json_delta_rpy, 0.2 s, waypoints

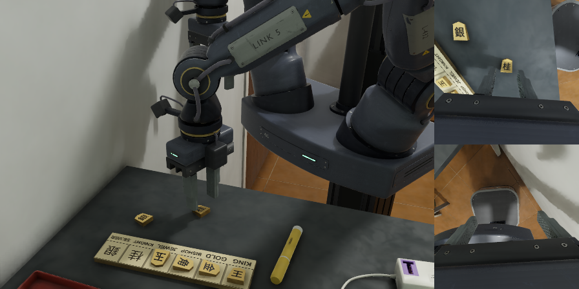R 299 -136 152, 0 0 -100, 0 -100 0, 110. L 491 89 38, 0 0 -100, -99 -16 0, 39. Camera 834 583 469, -53 -70 -48, -79 61 -1

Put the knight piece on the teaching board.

{"right": {"position": {"x": -0.2, "y": 0.1, "z": 0.1}, "rotation": {"roll": 0.0, "pitch": -0.1, "yaw": 0.0}}, "left": {"position": {"x": -0.5, "y": -0.2, "z": -0.7}, "rotation": {"roll": -0.3, "pitch": 0.1, "yaw": -0.3}}}
